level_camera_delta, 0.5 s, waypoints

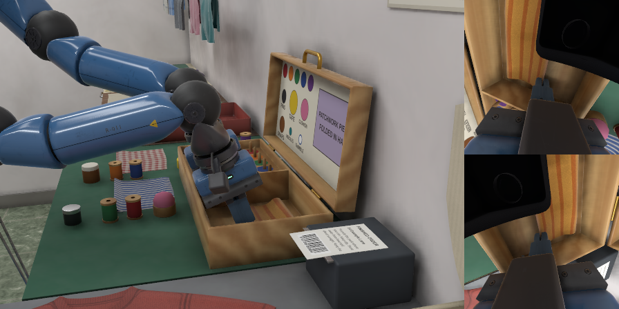R 14 379 767, 33 94 6, 92 -34 18, 2. L -10 378 891, 33 94 6, -92 33 -18, 2. Base. Camera 1177, -1 31 95, 100 3 0

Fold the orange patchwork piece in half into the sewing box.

R483509497498500508499 L482510496498500506499 B500500500
